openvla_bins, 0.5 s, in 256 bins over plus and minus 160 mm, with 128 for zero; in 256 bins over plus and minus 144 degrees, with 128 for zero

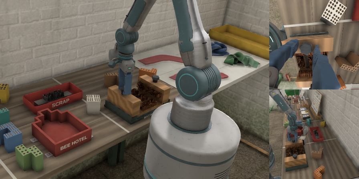R -56 -11 1489, -10 87 48, -39 -47 79, 48. Base. Camera 843, 11 -87 -48

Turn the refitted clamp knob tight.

118 136 114 134 78 101 135 128 128 128
